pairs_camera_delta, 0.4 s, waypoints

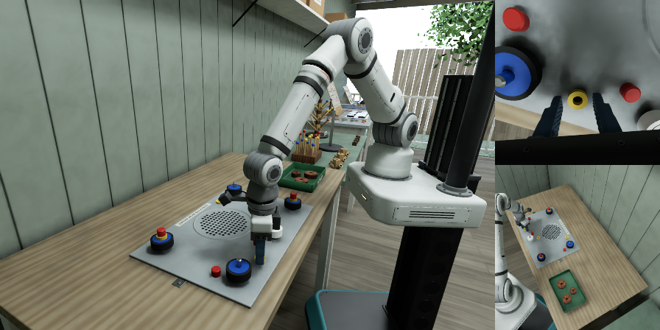R 30 219 680, -2 95 32, 4 -32 95, 39. Base. Camera 448, 2 -95 -32

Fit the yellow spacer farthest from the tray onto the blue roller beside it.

position x=+0 y=+7 z=+2 | base forward=+0 left=+0 turn_left=+0.0
